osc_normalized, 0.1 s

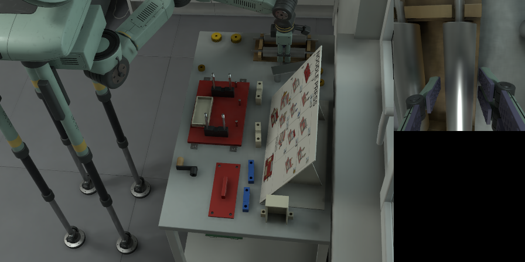R 772 290 36, 0 15 -99, -1 -99 -15, 49. Base. Camera 840 -1179 1560, -17 57 -80, 98 15 -11

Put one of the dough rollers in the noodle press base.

[0.000, 0.001, -0.003, 0.000, 0.001, 0.014, 0.58, 0.000, 0.000, 0.000]
